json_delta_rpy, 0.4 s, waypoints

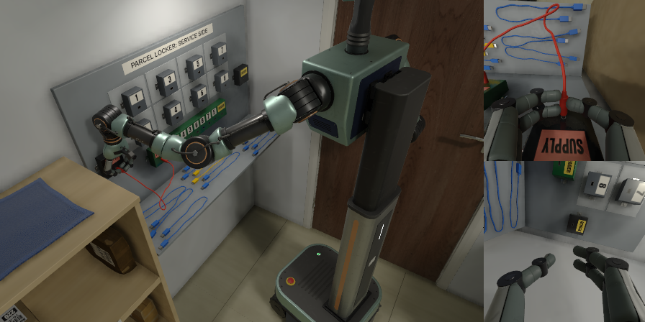R 486 -243 1087, 99 8 -14, 11 27 96, 26, tips 0 -22 145, 12 21 147, -12 21 147. L 549 626 1077, 13 3 -99, -21 98 0, 5, tips 0 11 130, 12 -12 129, -12 -12 131. Base. Camera -457 916 1849, 59 -51 -62, -68 -73 -5

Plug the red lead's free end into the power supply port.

{"right": {"position": {"x": 0.2, "y": -0.1, "z": -0.2}, "rotation": {"roll": 0.1, "pitch": 0.0, "yaw": 0.0}, "thumb": {"thumb_x": 0.0, "thumb_y": -0.3, "thumb_z": 0.1}, "index": {"index_x": 0.0, "index_y": 0.3, "index_z": 0.1}, "middle": {"middle_x": 0.0, "middle_y": 0.3, "middle_z": 0.1}}, "left": {"position": {"x": 4.2, "y": 0.8, "z": -0.5}, "rotation": {"roll": 0.1, "pitch": 0.0, "yaw": 0.0}, "grip": 0.00, "thumb": {"thumb_x": 0.0, "thumb_y": -19.8, "thumb_z": -16.0}, "index": {"index_x": 0.0, "index_y": 15.4, "index_z": -9.2}, "middle": {"middle_x": 0.0, "middle_y": 17.7, "middle_z": -10.9}}}
